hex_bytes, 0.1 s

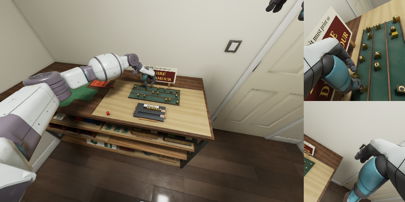R 395 43 406, 0 100 0, 20 0 98, 119, tips 21 -14 152, 30 130 154, 6 130 155. L -20 552 703, 2 100 4, -95 3 -31, 11, tips 21 -36 153, 23 -80 155, 9 -54 93. Base. Head 12 47. Camera 626, 0 74 68, 100 0 0

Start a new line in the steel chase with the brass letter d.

8008008008008008000008008008008008008008008008007DC7B4836800800800E86800800800800800800800800800800800800800800
